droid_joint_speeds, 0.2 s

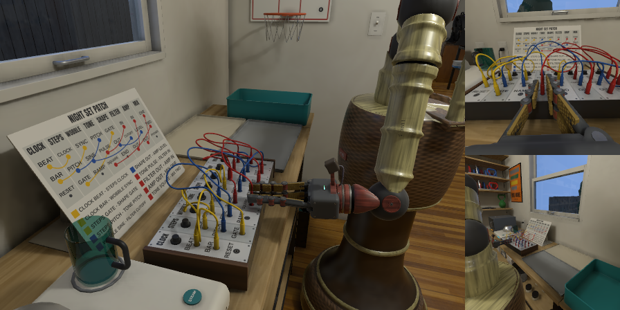R joints -59 39 56 62 -100 80 -23, 583 398 928, 95 -30 -9, -30 -95 2, 17. Torso joints 282. Base. Camera 687 1012 1318, -7 -90 -42, -100 8 0

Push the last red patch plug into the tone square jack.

[-0.08, -0.02, 0.01, 0.03, 0.07, 0.03, 0.01, 0.87, 0.000, 0.000, 0.000, 0.00]
